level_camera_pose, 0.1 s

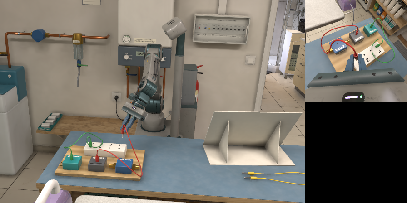R -107 680 1378, -47 78 -41, -82 -21 53, 12. Base. Camera 1705, 1 36 93, 100 -4 0
R473670595453578459418479553012 B500500500

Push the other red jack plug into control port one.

R470674596454569444420495560000
